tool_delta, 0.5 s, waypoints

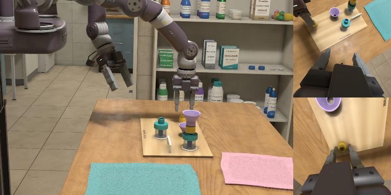R 157 470 1522, 0 100 0, -100 0 4, 45. L -78 375 1473, 43 83 -34, -61 -1 -79, 73. Base. Camera 538, 1 27 96, 100 -3 0

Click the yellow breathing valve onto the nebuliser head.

R504499527 L500500500 B500500500
